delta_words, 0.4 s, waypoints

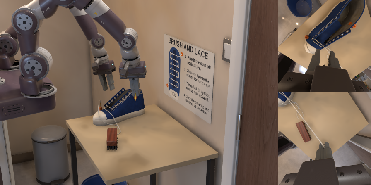R -17 529 1438, 11 98 18, 99 -9 -13, 2. L -147 614 1731, 20 98 -4, 88 -20 -42, 26. Base. Camera 782, 0 35 94, 100 1 0

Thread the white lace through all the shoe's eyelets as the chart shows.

R right 31 up 76 near 92 tipnear 7 cw 14 tipright 8 close 2 L left 2 up 8 away 8 tipaway 5 cw 32 tipleft 8 B500500500
